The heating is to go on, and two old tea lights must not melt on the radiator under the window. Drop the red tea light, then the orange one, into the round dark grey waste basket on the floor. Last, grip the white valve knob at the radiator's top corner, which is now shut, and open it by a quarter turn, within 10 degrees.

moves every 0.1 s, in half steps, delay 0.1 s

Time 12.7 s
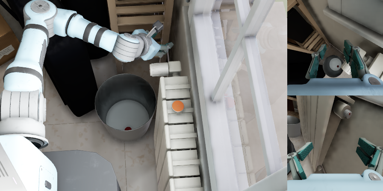C568 R526797177557529577582466453120e453748163 L515759397545575548564510424053e432714391

L528458415490534498500
L526466415490536498500
L522474413490538496500
L518482416490538496500
L514490420490536496500
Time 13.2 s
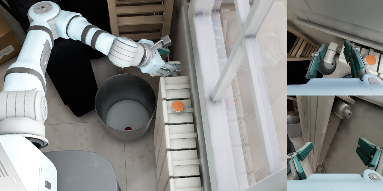C568 R526797176557529577582466453120e453748163 L520751375558577525536503407052e435717390

L512496420490538494500
L510502420490538494500
L506504422490536492500
L506506428490532492500
L505506442492526492500
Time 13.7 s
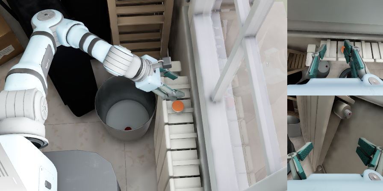C568 R526797176557529577582466453120e453748163 L522751355566575499505495400052e436724387

L503504458492520494500
L501504472494514496500
hold
L500500496
hold
